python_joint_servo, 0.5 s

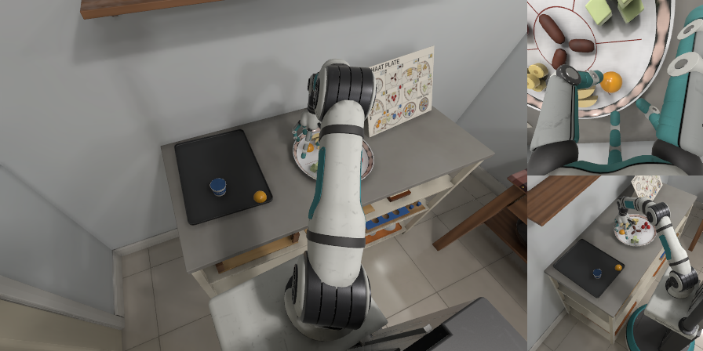R joints 32 50 74 0 55 -60, 615 -347 911, 0 0 -100, 88 47 0, 70, tips 0 -42 147, 113 -37 129, 26 36 147, -25 34 146, -113 -37 129. Torso joints 700. Base. Camera 11 152 1640, 55 -26 -79, -43 -90 0
arm.servo_j([0.558, 0.879, 1.298, -0.002, 0.958, -1.050])
arm.gripper.move(0.070)
arm.move_thumb(0.000, -0.042, 0.147)
arm.move_index(0.113, -0.037, 0.129)
arm.move_middle(0.026, 0.036, 0.147)
arm.move_ring(-0.025, 0.034, 0.146)
arm.move_little(-0.113, -0.037, 0.129)
torso.move(0.700)
base.move(0.000, 0.000, 0.000)

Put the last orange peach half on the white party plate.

arm.servo_j([0.444, 0.625, 1.698, -0.005, 0.818, -1.066])
arm.gripper.move(0.067)
arm.move_thumb(0.000, -0.041, 0.146)
arm.move_index(0.113, -0.036, 0.129)
arm.move_middle(0.024, 0.034, 0.147)
arm.move_ring(-0.024, 0.033, 0.146)
arm.move_little(-0.112, -0.037, 0.129)
